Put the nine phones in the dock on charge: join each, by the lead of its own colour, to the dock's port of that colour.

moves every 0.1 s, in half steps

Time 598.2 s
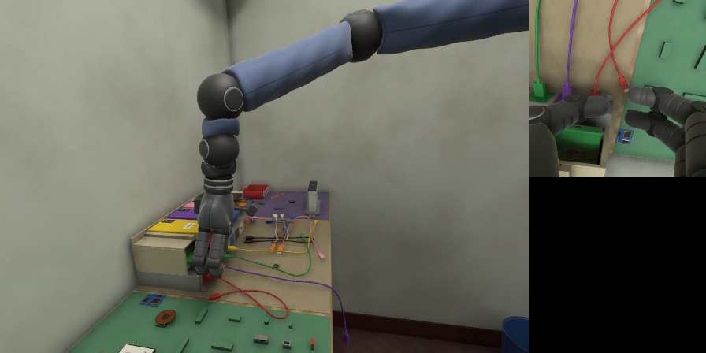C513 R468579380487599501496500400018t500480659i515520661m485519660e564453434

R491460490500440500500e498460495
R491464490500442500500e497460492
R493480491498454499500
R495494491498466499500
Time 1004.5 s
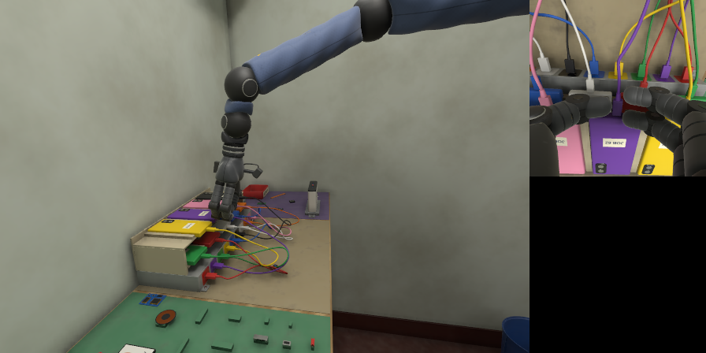C513 R468568425481598501480497402015t500480659i515518660m485518660e579436454

Rt500497500i500505500m500503500
Ri500501500
hold
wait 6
R505502498503494499500m500501500
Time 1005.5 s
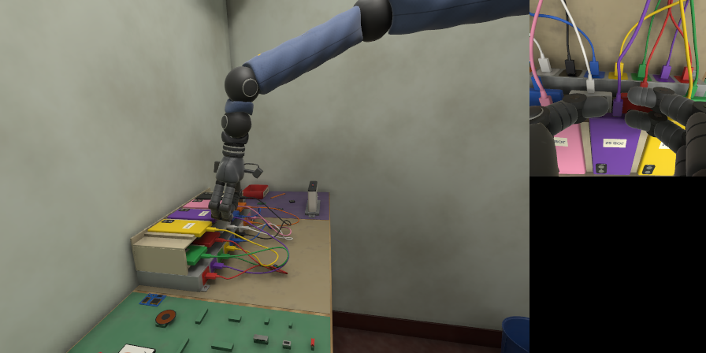C513 R468568426481598501480498402019t500478659i515520660m485520660e579436454

R505506498506490496500
R505508498508488497500
R504508495508488497500
hold
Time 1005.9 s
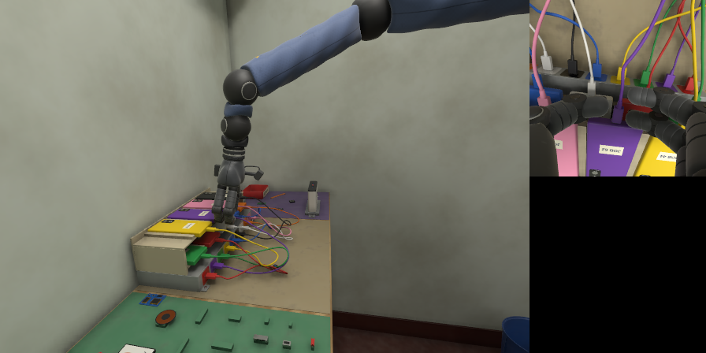C513 R469571426483598505488503401020t500478659i515520660m485521660e577436451

R503498499
hold
Rt500505500i500496500m500495500
hold
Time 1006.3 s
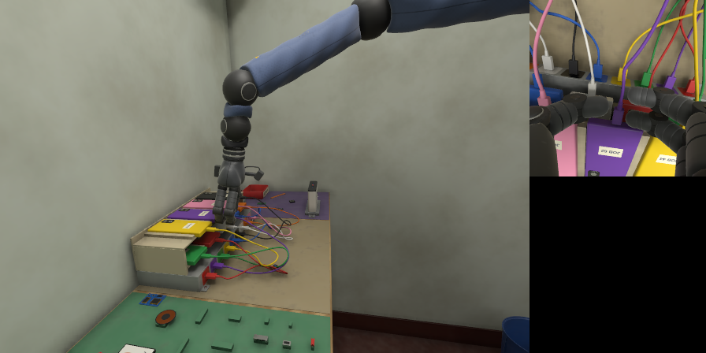C513 R470571426483598505489503401018t500479659i515519660m485520660e577436451

Rt500505500i500496500m500495500
Rt500503500i500496500m500495500
Rt500503500i500496500m500495500
Rt500498500i500496501m500501500
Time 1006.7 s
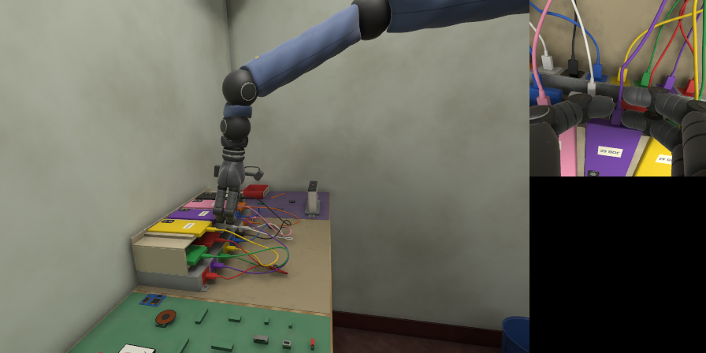C513 R470571426483599505489503401008t500484659i515514660m485515661e577436451

Ri500496500
Ri500495500m500501499
Ri500495500
Ri500495500
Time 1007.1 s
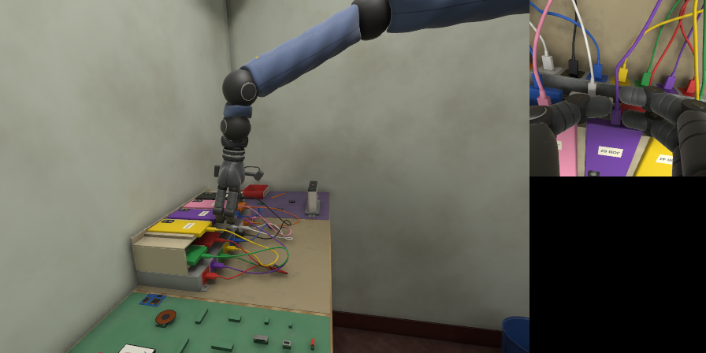C513 R470571426483599505488503401008t500482659i515510660m485516660e577436451

Ri500495500
Ri500494500
Rt500505498i500497498m500497499
Rt500513493i500492494m500491496
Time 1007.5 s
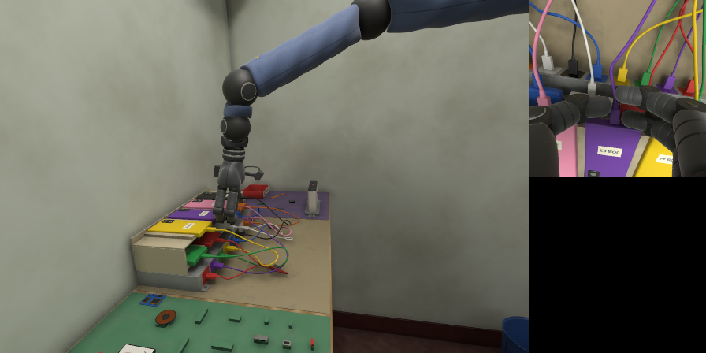C513 R470571426483599505488503401007t500482659i515506661m485515660e577436451

Rt500519489i500487491m500486493
Rt500519488i500485490m500485492
Ri500486491
hold
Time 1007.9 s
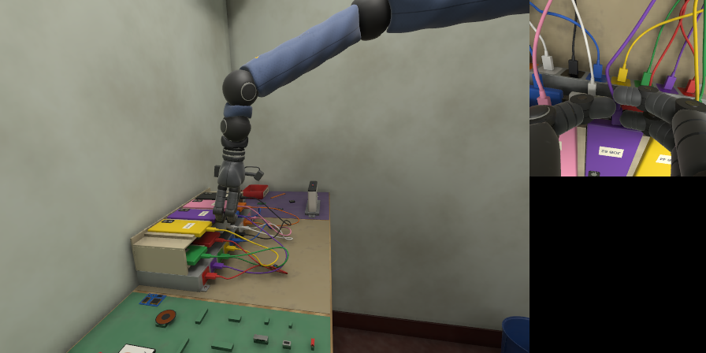C513 R470571426483598505488503401000t500486657i515504659m485514659e577436451

R499496497
R494496498t500517489
R490496498
R486496498i500486492
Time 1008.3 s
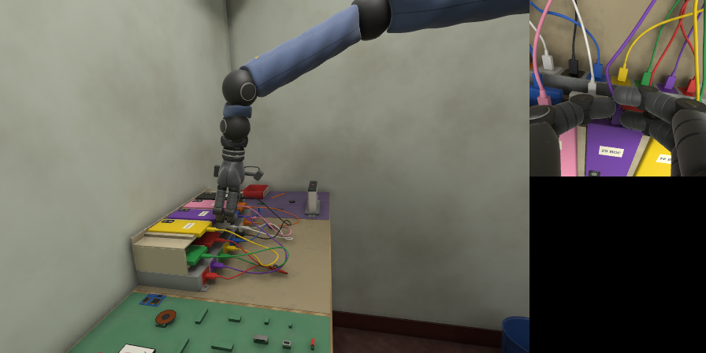C513 R469571426484599505488503401000t500486657i515504659m485514659e576436451

R485496500
hold
hold
R494494498
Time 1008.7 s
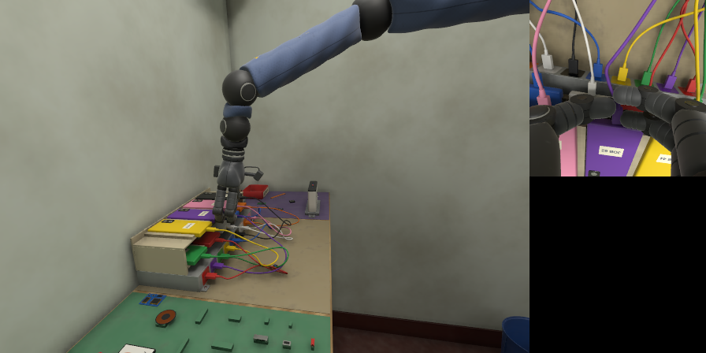C513 R469571426483598505489503401000t500486657i515504659m485514659e576437451

R501494498t500517490i500487492
R501496498t500512493i500493495m500490495
R499494497t500501498i500506499m500499499
Rt500494501i500514501m500505501
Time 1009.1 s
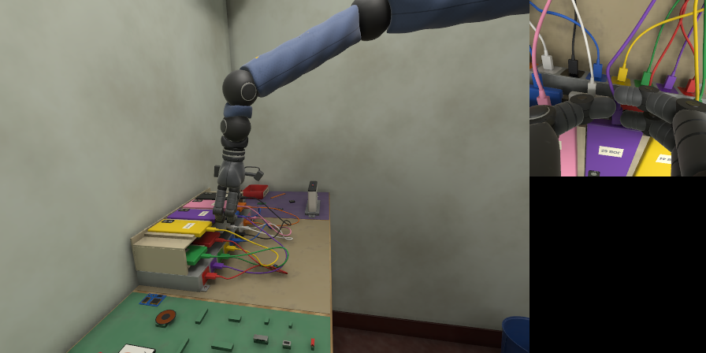C513 R469571426483598505488503401002t500486657i515506659m485514659e577436451

Rt500493502i500514501m500506501
Rt500493502i500512501m500506501
Rt500496501i500505501m500503501
Rt500499500i500501500m500501500
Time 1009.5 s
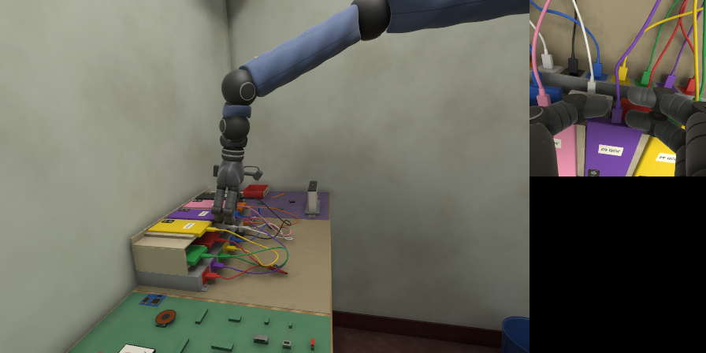C513 R469571426483598505489503401020t500478659i515521660m485520660e576436451

Ri500499500m500499500
Rt500501500
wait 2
R510480496t500494500i500506500m500506500
R520462493e510474508
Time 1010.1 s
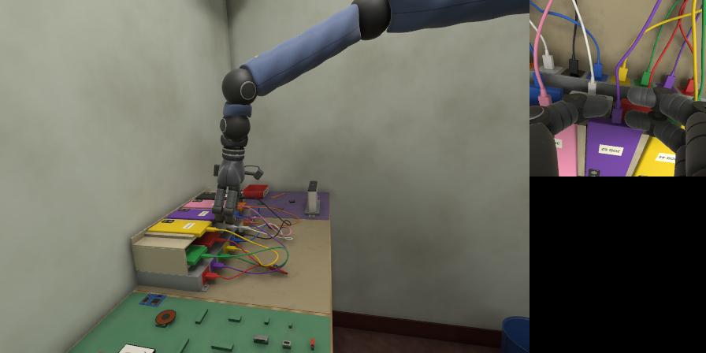C513 R470569426484599505488503401021t500478659i515521660m485520660e577435452

R531450493501500503500
R539446495500500504500m500503500
R546454499501502509500t500491500i500509500m500510500
R543466507500504515500t500488506i500517512m500518512
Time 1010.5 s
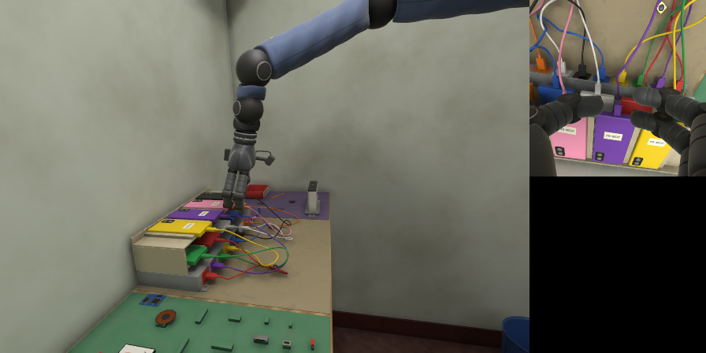C513 R478559425479598506488503401034t500471659i515527660m485528660e586426459

R545478512500506520500t500480516i500521517m500521517
R546482515500506522500t500477516i500525514m500525514
R546480515499506523500t500474510i500525507m500524507
R545480512501506524500t500474503i500526502m500527502e569500553
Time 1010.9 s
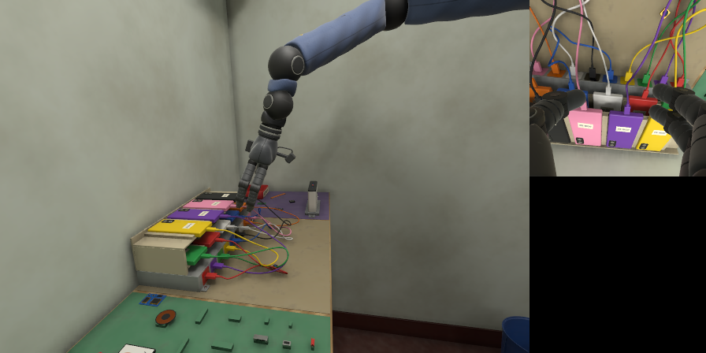C513 R487555429464593508483501402091t500444677i515557678m485557678e601425473

R545480512502506522500t500470500i500525501m500527500
R539484510501506518500t500476500i500525499m500521500
R524490505502504512500t500484500i500516499m500512500
R507496499t500494501m500508500
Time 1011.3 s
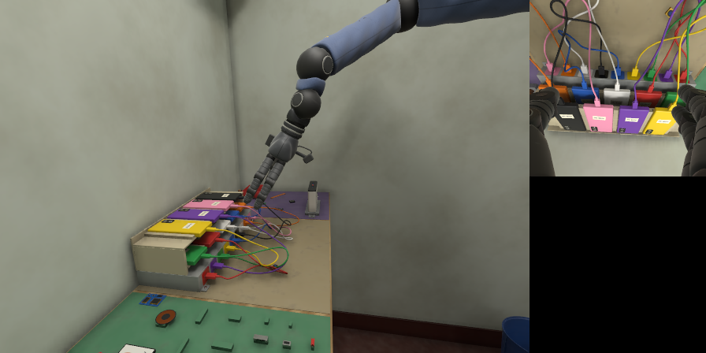C513 R495551431452587511478500402152t500411677i515589678m485586678e612425480

Rt500495499
Rt500498499
hold
hold
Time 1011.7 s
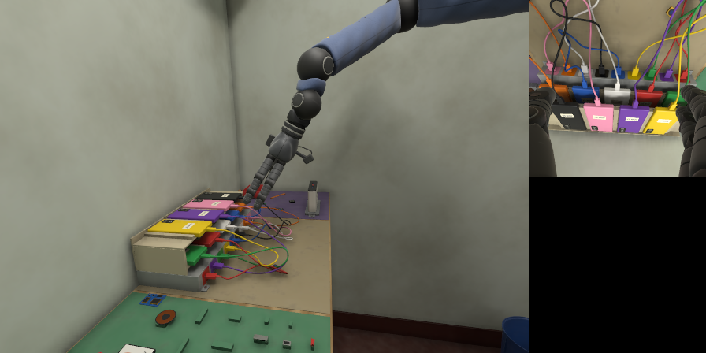C513 R495552431452587511478501402152t500408677i515590678m485591678e613425480

hold
hold
hold
hold
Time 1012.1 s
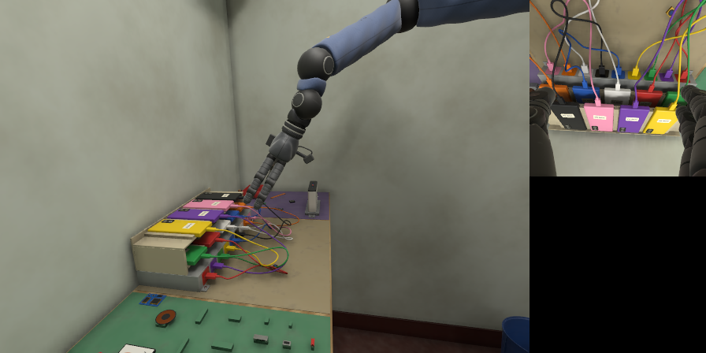C513 R495551431452587511478501402152t500408676i515590678m485591678e613425480

hold
hold
hold
hold
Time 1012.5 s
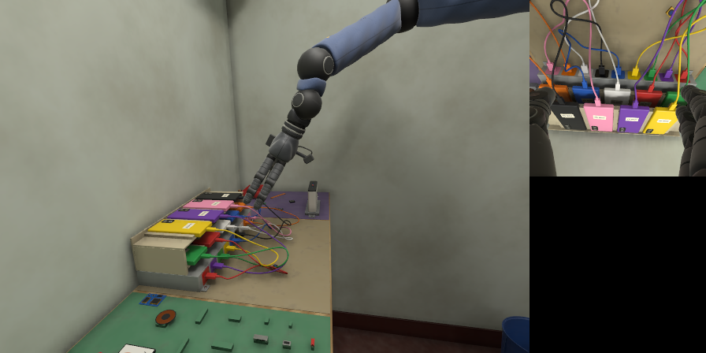C513 R495551431452587511478501402152t500408676i515590678m485591678e613425480

done
